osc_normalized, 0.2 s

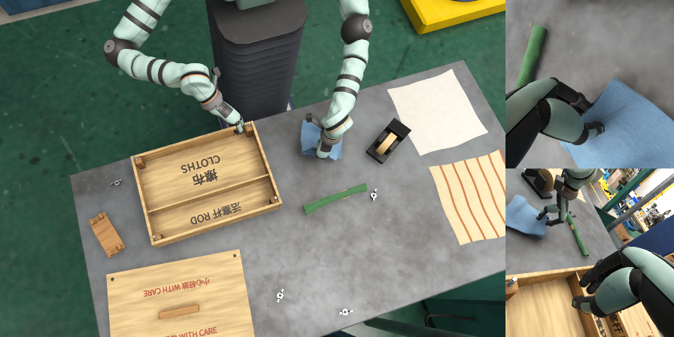R 463 -221 1042, 7 5 -100, 81 58 9, 14, tips 13 26 105, 17 52 106, 3 52 105. L 552 50 887, -44 21 -87, -78 39 49, 0, tips 13 -33 104, 18 -46 105, 3 -46 105. Base. Camera 928 -323 2091, -29 10 -95, 31 95 1

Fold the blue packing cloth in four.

[0.000, 0.000, 0.000, 0.000, 0.000, 0.000, 0.65, 0.000, 0.000, 0.000, 0.000, 0.000, 0.000, 0.000, 0.000, 0.000, 0.013, -0.009, -0.056, 0.006, 0.010, 0.000, 0.99, 0.001, -0.019, -0.012, -0.001, 0.014, -0.006, 0.006, 0.009, -0.006, 0.000, 0.000, 0.000]
